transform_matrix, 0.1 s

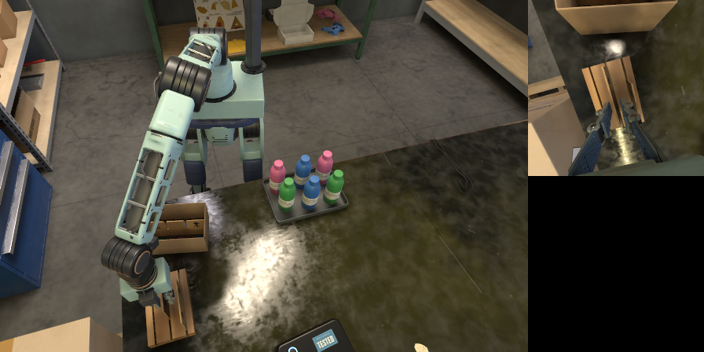R 660 -126 893, 0 1 -100, -23 97 0, 22. Base. Camera 909 104 1747, -60 5 -80, 6 100 2
matrix: -0.974 -0.227 0.002 0.660 -0.227 0.974 0.006 -0.126 -0.004 0.005 -1.000 0.893; gripper: 0.022
base: 0.000 0.000 0.000

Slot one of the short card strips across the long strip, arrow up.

matrix: -0.974 -0.227 0.003 0.660 -0.227 0.974 0.005 -0.126 -0.004 0.004 -1.000 0.893; gripper: 0.000
